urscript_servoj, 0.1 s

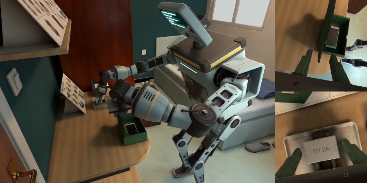R joints 78 38 -44 59 52 -72 10, 669 -424 799, 33 -1 -94, -2 -100 0, 92. L joints 107 30 -66 74 101 -88 -47, 594 118 1016, -4 -49 -87, -100 3 3, 40. Torso joints 419. Base. Camera 709 795 1517, -25 -84 -49, -95 31 -3
servoj([1.3686, 0.6715, -0.7741, 1.0270, 0.9115, -1.2570, 0.1735]) # right
rq_move(43) # right
servoj([1.8600, 0.5214, -1.1584, 1.2998, 1.7563, -1.5321, -0.8249]) # left
rq_move(163) # left
set_torso([0.419])
set_base([0.000, 0.000, 0.0000])

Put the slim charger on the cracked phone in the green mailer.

servoj([1.3681, 0.6627, -0.7751, 1.0064, 0.9078, -1.2420, 0.1656]) # right
servoj([1.8597, 0.5219, -1.1582, 1.3007, 1.7566, -1.5318, -0.8247]) # left
